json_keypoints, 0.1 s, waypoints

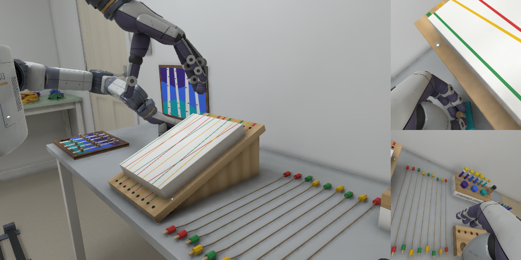R 489 -388 331, 0 0 -100, 100 0 0, 96, tips 15 -12 123, 21 106 124, 4 106 125, -13 107 122, -28 104 102. L 565 122 54, 3 -12 -99, -97 -26 0, 6, tips 16 -35 124, 24 -56 125, 6 -55 125, -9 -41 64, -22 -39 58. Base. Camera 423 -898 397, 21 94 -27, 97 -24 -5
{"right": {"points": [489.3, -388.1, 451.5, 431.3, -388.1, 331.5, 547.3, -388.0, 331.5], "thumb": [15.0, -12.0, 123.1], "index": [21.1, 105.6, 124.2], "middle": [4.0, 106.3, 125.3], "ring": [-12.5, 106.7, 121.6], "little": [-28.1, 104.4, 102.2]}, "left": {"points": [561.4, 136.3, 173.1, 553.0, 118.9, 54.0, 577.7, 125.5, 54.0], "thumb": [15.6, -34.9, 124.5], "index": [24.1, -55.7, 125.1], "middle": [6.2, -55.3, 125.1], "ring": [-9.5, -40.5, 64.1], "little": [-21.5, -39.0, 57.8]}, "base": [0.0, 0.0, 0.000]}

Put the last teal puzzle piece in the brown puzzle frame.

{"right": {"points": [489.5, -388.0, 451.4, 431.5, -388.1, 331.4, 547.5, -387.9, 331.4]}, "left": {"points": [561.4, 136.3, 179.5, 554.4, 119.7, 60.4, 575.4, 125.3, 60.4], "thumb": [16.0, -37.5, 124.1], "index": [23.7, -54.8, 125.6], "middle": [6.1, -53.8, 124.4], "ring": [-9.5, -40.6, 64.0], "little": [-21.4, -39.0, 57.6]}, "base": [-0.1, 0.1, 0.000]}
